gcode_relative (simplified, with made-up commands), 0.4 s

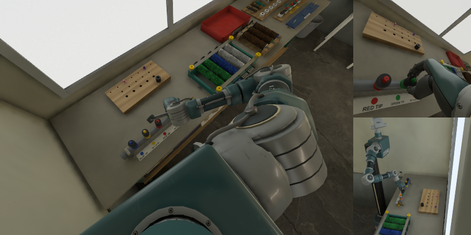R 384 -185 107, 2 0 -100, 95 -32 2, 23, tips 11 28 124, 25 63 126, 6 67 126, -10 43 56, -22 41 51. Base. Head -34 66. Camera 103 -38 752, 33 -23 -91, -57 -82 0

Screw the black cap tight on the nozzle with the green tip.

G91 G1 X-0.2 Y0.2 Z-0.8 A0.3 B0.3 C-0.7 S25.4
M100 (thumb) -17.3 -26.5 8.2
M100 (index) 3.3 14.3 5.2
M100 (middle) 0.7 17.1 6.4
